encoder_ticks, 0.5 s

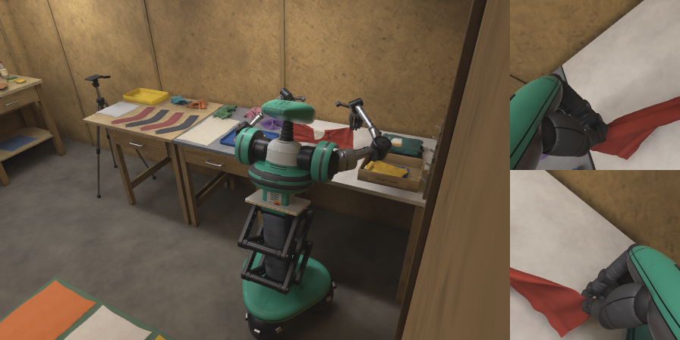R joints 102 44 -67 88 67 -80 40, 658 -176 161, -2 7 -100, 100 5 -2, 0, tips 16 40 124, 22 51 126, 4 48 125, -12 47 122, -28 49 110. L joints 88 35 -45 88 52 -92 34, 656 172 164, -3 -6 -100, -100 6 2, 0, tips 13 -42 125, 20 -48 125, 4 -53 127, -12 -47 121, -28 -49 109. Torso joints 142. Base. Camera -1386 -656 1164, 74 42 -53, 46 -88 -5
3206,2544,1285,3055,2806,1136,2507,0,16,40,124,22,51,126,4,48,125,-12,47,122,-28,49,110,3044,2446,1537,3054,2645,1001,2436,0,13,-42,125,20,-48,125,4,-53,127,-12,-47,121,-28,-49,109,142,0,0,2048

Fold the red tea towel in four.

3132,2696,1272,3320,2727,1203,2645,1,19,72,108,19,31,116,5,41,121,-12,47,122,-28,49,110,2903,2588,1558,3324,2614,1060,2557,0,19,-74,108,19,-33,118,5,-41,121,-12,-47,121,-28,-49,109,141,0,0,2048
